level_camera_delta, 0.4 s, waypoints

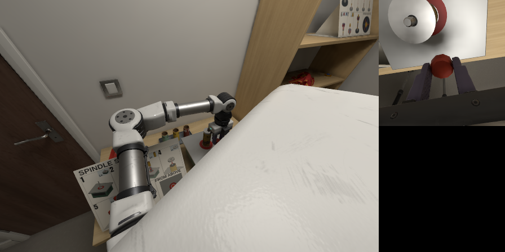R 145 484 442, 1 100 0, 88 0 47, 33. Base. Camera 705, 0 66 75, 100 0 0

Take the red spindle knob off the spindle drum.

R504539494501536500467 B500500500
